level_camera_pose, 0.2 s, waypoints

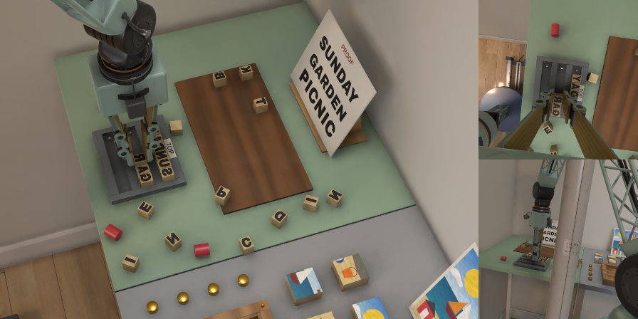R -177 1222 893, -1 100 0, 95 1 32, 23. Camera 1274, 1 81 58, 100 -1 0
R456806473499600500595501532023

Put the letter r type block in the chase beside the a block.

R456807473500600500595500532012
